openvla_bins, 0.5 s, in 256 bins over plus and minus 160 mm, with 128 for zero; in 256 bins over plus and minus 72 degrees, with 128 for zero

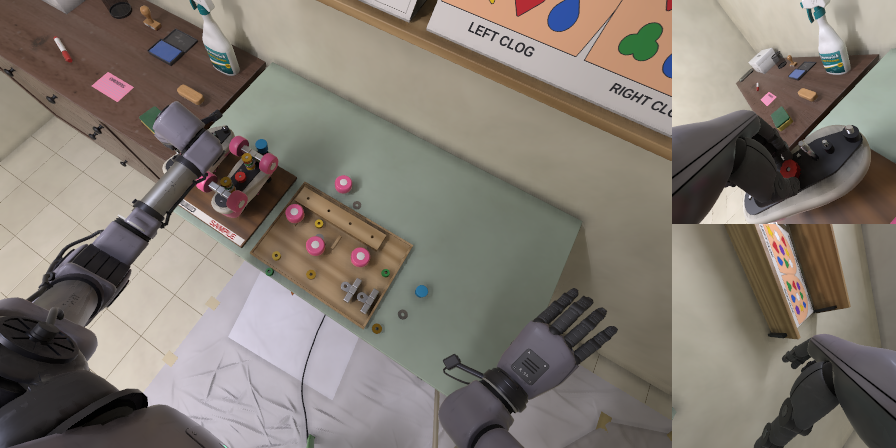R 369 165 547, 82 -18 55, 18 -82 -54, 96, tips 15 -12 123, 26 105 124, 5 106 125, -16 106 122, -40 102 103. L -372 -203 862, 0 36 93, 70 67 -26, 20, tips 15 -25 124, 22 -62 125, 5 -59 126, -11 -40 66, -27 -38 59. Base. Head 33 69. Camera 869, 0 -36 -93

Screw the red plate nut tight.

128 128 128 128 128 128 255 128 128 128 128 128 128 128 128 128 128 128 128 128 128 128 129 128 128 128 140 158 8 129 115 122 128 135 125 128 134 124 128 128 124 128 128 125 128 128 128 128 128
